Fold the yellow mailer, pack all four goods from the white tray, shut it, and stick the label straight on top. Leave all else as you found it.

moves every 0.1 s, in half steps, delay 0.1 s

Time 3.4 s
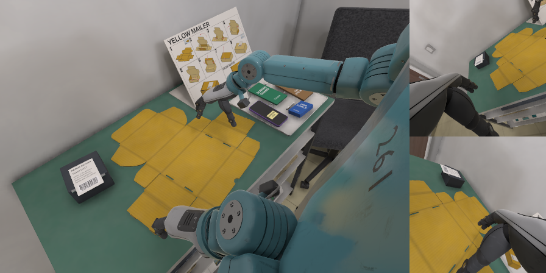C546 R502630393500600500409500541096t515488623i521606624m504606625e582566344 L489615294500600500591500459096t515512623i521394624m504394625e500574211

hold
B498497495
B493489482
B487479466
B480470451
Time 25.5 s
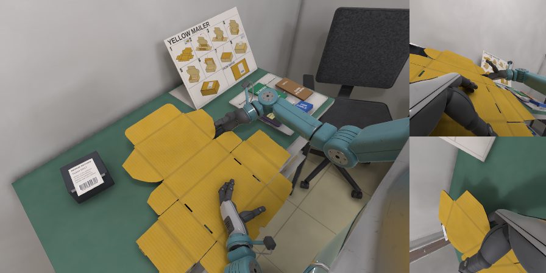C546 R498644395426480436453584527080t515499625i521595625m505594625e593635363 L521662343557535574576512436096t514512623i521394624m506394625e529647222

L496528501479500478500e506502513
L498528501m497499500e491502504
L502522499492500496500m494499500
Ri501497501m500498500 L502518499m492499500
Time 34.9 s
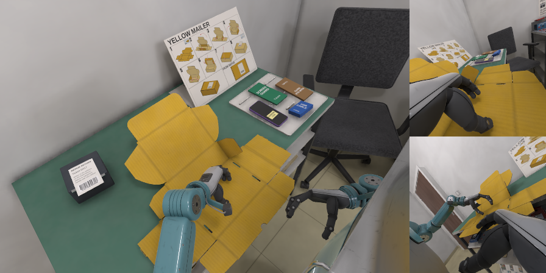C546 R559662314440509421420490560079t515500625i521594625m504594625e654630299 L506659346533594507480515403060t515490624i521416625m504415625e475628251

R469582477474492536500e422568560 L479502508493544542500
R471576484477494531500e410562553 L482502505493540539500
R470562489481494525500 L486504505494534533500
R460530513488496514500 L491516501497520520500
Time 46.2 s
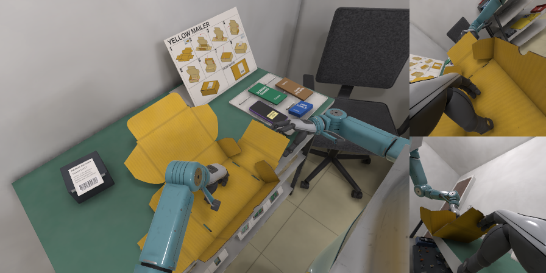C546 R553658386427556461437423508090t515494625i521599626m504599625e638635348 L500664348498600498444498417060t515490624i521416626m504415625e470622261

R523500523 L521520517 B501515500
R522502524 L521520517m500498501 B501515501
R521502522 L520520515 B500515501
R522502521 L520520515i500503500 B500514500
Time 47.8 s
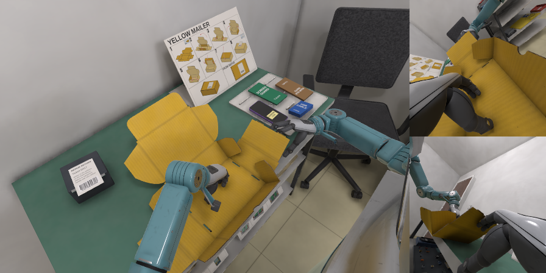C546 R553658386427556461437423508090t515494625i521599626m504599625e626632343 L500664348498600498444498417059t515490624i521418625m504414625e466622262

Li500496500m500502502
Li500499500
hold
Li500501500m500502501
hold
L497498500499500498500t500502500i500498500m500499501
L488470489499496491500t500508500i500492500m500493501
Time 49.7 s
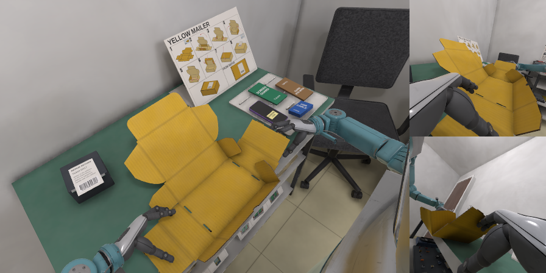C546 R553658386427556461437423508090t515494625i521599626m504599625e626632343 L465656310584552517513511401096t515511623i521396625m504396626e461631215

L421524513497484471500
L425524543497492485500
L432522552
L481514567
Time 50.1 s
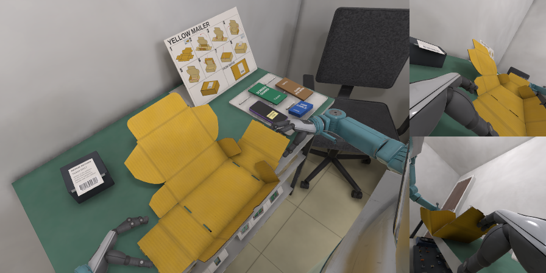C546 R553658386427556461436423508090t515494625i521599626m504599625e626632343 L451660312590535525525505403096t515511623i521396625m504396626e459630225

L546510583
L582508594
L590506594501498502500e535516539
L563508566506498505500e526512526
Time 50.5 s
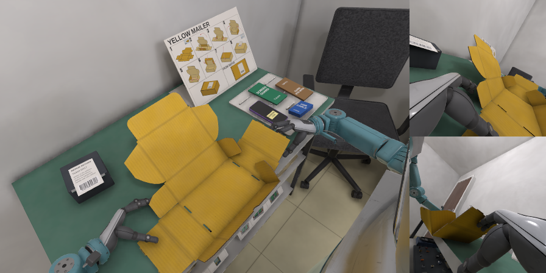C546 R553658386427556461436423508090t515494625i521599626m504599625e626632343 L459662331590536524525504403096t515511623i521396625m504396626e463630243

L527510525514498512500
L507516503516500516500
L502518496515500514500
L503518498511500509500t496499500
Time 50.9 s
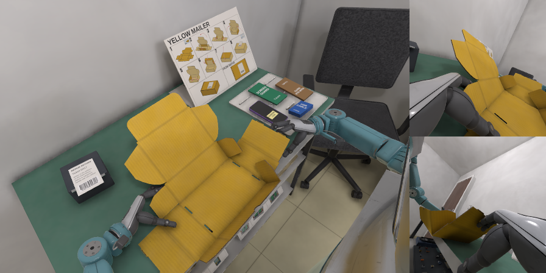C546 R553658386427556461436423508090t515494625i521599626m504599625e626632343 L464664337587540528524514404096t519511624i521396625m504396626e465631244

L505516497i500501500
Lt492499500
Lt490499500i500499500
Lt488500500
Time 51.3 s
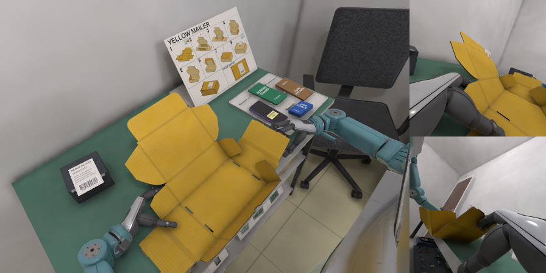C546 R553658386427556461436423508090t515494625i521599626m504599625e626632343 L464665337586541529524518405096t527511623i521397625m504396626e465631244

Re492506496 Lt487500500
Re480516489 Lt485500500
Re474522487 Lt484500500
Re476518487 Lt482499499
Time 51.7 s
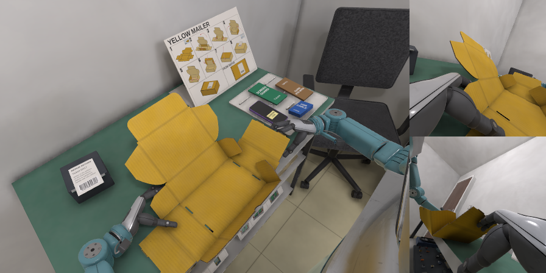C546 R553658386427556461437423508090t515494625i521599626m504599625e623634341 L464665337586541529524518405096t526511624i521396625m504396626e466631244

Lt480499499
Lt479499499
L503514498t477498498
Lt475498498
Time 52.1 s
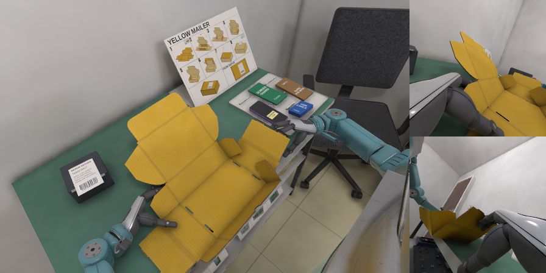C546 R553658386427556461437423508090t515494625i521599626m504599625e622635341 L464664337587541529524518404096t524511623i521396625m504396626e465631244

Lt475497498
R501498494496500501500
R509492474485504503500 Lt474496497
R515486455476506507500 Lt473496497
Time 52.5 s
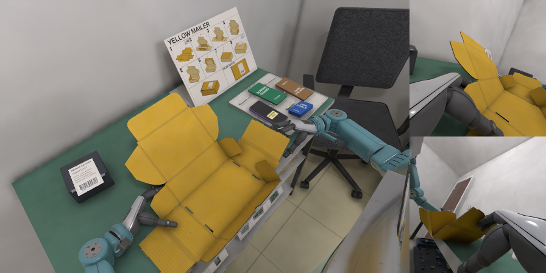C546 R554657383426554459437423512090t515494625i521599626m504599625e623636338 L464664337587541529524517404096t523512623i521396625m504396626e465631244

R512478443471506508500 Lt474496497
R507474437471506511500
R503478427474502516500
R496484425478502520500 Lt476496498
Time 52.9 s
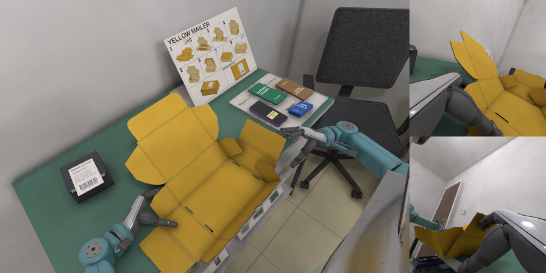C546 R556652371422541453443423529090t515494625i521599626m504599625e628638327 L465664337587541529524517404096t522512623i521396625m504396626e466631244

R475490437479510522500 Lt477496498
R458494446476524514500 Lt478496498
R454492452465542495500e511492383 Lt478496498
R460488460460552484500e544466381 Lt479496498
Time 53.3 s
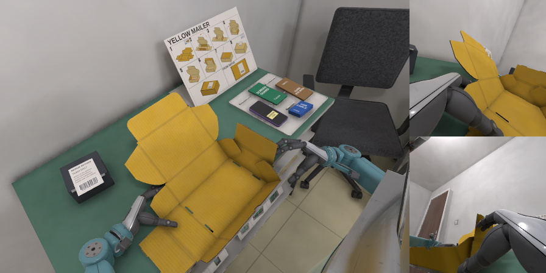C546 R549649357410523462458427554090t515494625i521599626m504599625e627641301 L464664337587541529524517404096t523512623i521396625m504396626e466631244

R467494477470550492500e522472406
R469502495481538501500 L503514498507502510500t480497498
R476502504490520500500i501500499 L513508494515506521500
R486498508495508496500 L520502491522512531500t481497499
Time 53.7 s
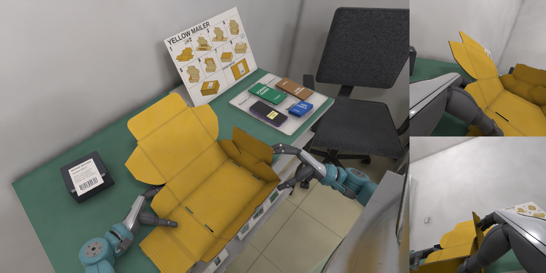C546 R543648355404521483474439575090t515494625i521599626m504599625e629637287 L465664337585543529523519404096t524511623i521396625m504396626e465632244

L526500492525518539500t482498499
R498502504i500501500 L527502493524522542500t484500498
R497502502 L528506495523522540500t485501498
R492500506497500495500 L528508495523520540500t486503497
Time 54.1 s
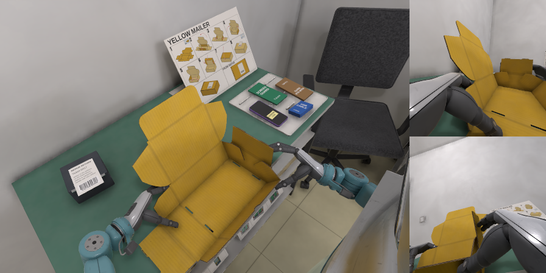C546 R542648356404523485474440576090t515494624i521600625m504599625e628638287 L469661336574562525500537407096t523508624i521396625m504396626e464632241

R478494518486504480500e532490529 L528510491527520539500t487503497
R466490528479508470500i500499501 L525512490528518534500t488503497
R466490531483508475500 L516516491518510519500t489503498
R471494525490502485500 Lt489503498
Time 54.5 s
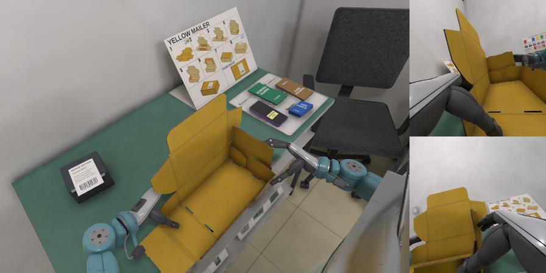C546 R537647360408535485469453582092t515493624i521600625m504599625e635635294 L472659335562574526481547414096t524507623i520396625m504396626e464632239

R480496517494496492500t500502500i500498500 Lt489503499
R487500506498486494500 L506522498t489502499
R488500496504474492500t500504500 Li502501500
R485498493508466490500t500504501 Lt489502499
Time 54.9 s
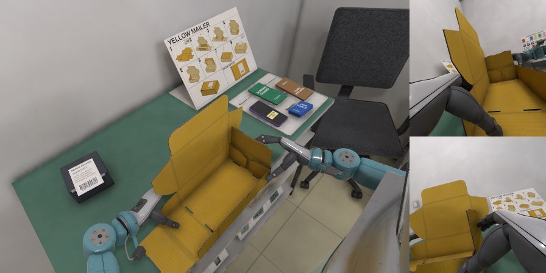C546 R534646362411541478460458581091t515493624i521599625m504599625e643631311 L472659335562574526481547414096t525507624i520395625m504396626e464632239

R488498494508470490500 Lt489501499i502501500
R488500494508474487500
R486500490510472486500 Lt489500499i502501500
R482500485511466485500m501500500 Lt489499500
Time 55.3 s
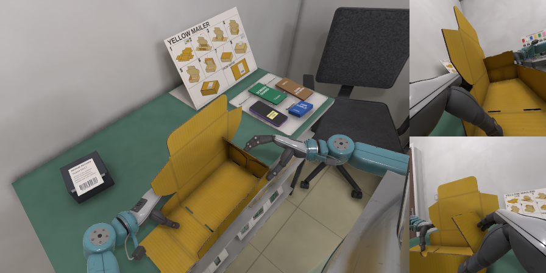C546 R532646360423551462439457566089t515496625i521599625m503601625e645626327 L472659335562574526480547414096t525507623i521396624m504396626e464632239

R478504479510460479500i500500501e490458597 Li502503501
R476508480507458468500t500499500i500501500m502497501e482440617 Li502504502
R480514485503462459500m501496501 Li502506502
R484514491500472458500 Lt490499499i501508502
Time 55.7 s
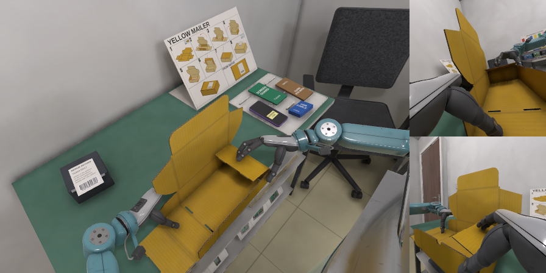C546 R528648355449567446415470543091t515495625i521599626m505601625e641615350 L471659335562574526480546414096t525507624i521396625m504396626e464632239

R492510499499486474500m500496501 Li501509502
Li501509502
Rm499497501 Lt488498500i501510502
Li501511503
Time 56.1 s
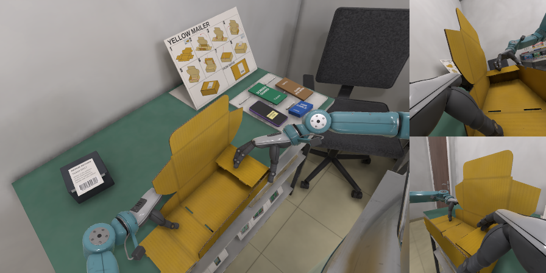C546 R528649355460572443410480538091t516494624i521599625m505600626e638612356 L471659335562574526481547414095t525507623i521398625m504396626e464632239

Li501512503
Rt499501500m499497500 L510522498507502500500t487498500i501512503
Lt488498500i501512502
Lt490498500i501512502
